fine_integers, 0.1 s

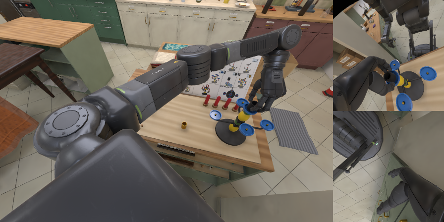R 39 -296 735, -86 -17 -48, 50 -9 -86, 96, tips 15 -12 123, 24 105 124, 6 106 125, -10 40 66, -21 39 60. L 516 23 1077, 0 1 -100, 76 65 1, 34, tips 15 -24 124, 24 -73 125, 6 -74 125, -9 -42 57, -22 -41 51. Base. Head 44 53. Camera 45 50 1454, 43 42 -80, 69 -72 0
3855,-29597,73454,-16261,-16343,11281,9600,1505,-1228,12299,2369,10538,12434,606,10631,12534,-998,3975,6610,-2105,3918,5994,51561,2266,107701,-13082,-28549,-162,3422,1507,-2416,12358,2432,-7319,12537,551,-7358,12499,-948,-4179,5739,-2155,-4145,5139,0,0,0,7669,9278

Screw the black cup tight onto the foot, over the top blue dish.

3865,-29699,73421,-16256,-16343,11276,9600,1492,-1200,12307,2312,10562,12425,593,10631,12533,-1004,3981,6592,-2160,3934,6051,51587,2095,107628,-8448,-30221,-179,3409,1494,-2381,12358,2426,-7283,12537,567,-7252,12462,-954,-4184,5753,-2108,-4117,5154,1,-8,2,7661,9275
